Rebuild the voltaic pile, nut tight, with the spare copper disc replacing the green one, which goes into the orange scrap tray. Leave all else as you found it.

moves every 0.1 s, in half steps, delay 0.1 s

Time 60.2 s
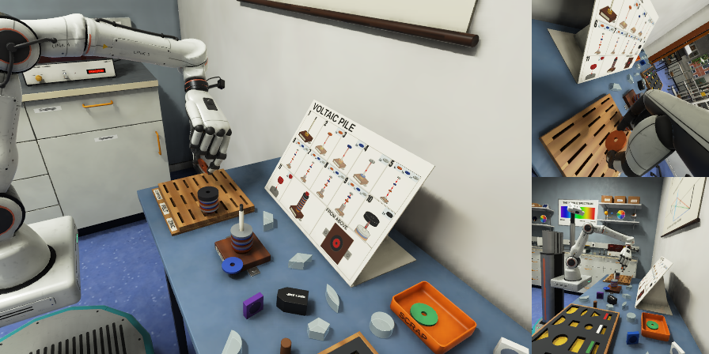C531 R456615459478597487573507432026t521532676i522597678m509562591r486559581l469559573e367529419

R528470451530472475500
R528474451530472475500
R528476451530474477500
R530476451532474479500
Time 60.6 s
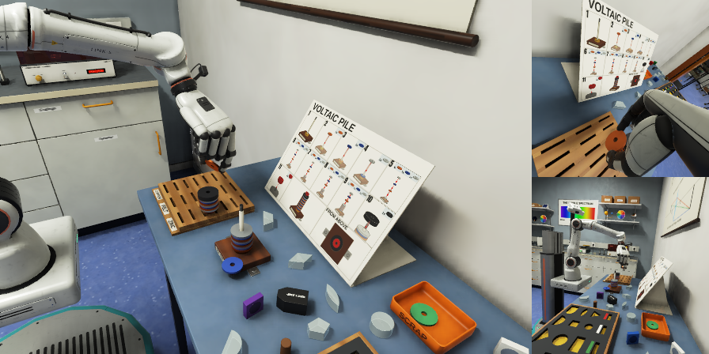C531 R464610450494600506587508451027t521532676i522597678m509564589r486560579l469560572e350525403

R532478451533474483500
R530482453531476485500
R528484457529478485500
R525488462525482488500
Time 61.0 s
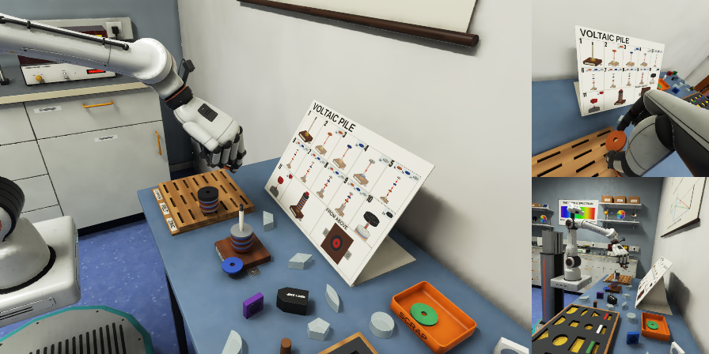C531 R470607443500596527594509468027t521532676i522597678m509564589r486560579l469560572e341525399

R523490462523484492500
R523492464524484494500
R525494466524484494500
R527494465526484494500
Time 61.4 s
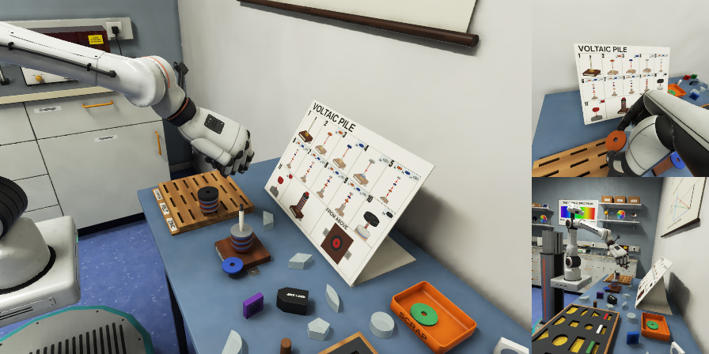C531 R476604435500589546599508485027t521532676i522597678m509564589r486560579l469560572e341525400

R527494465526482496500
R529494461528478497500
R532496459532476497500
R536496456536476497500
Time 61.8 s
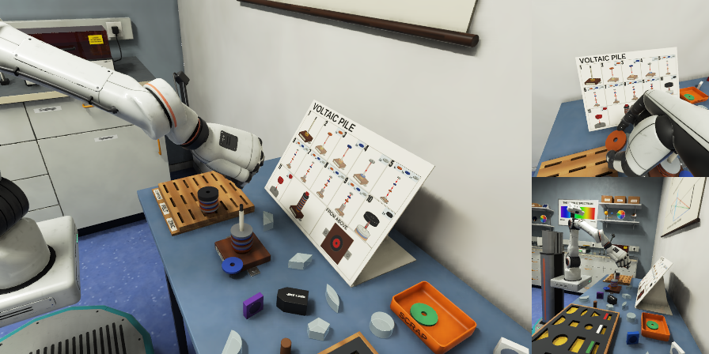C531 R482602429493578562600507503027t521532676i522597678m509564589r486560579l469560572e355525399

R538496454538474496500
R534496459534476497500
R529498467530478497500
R518498480522486498500
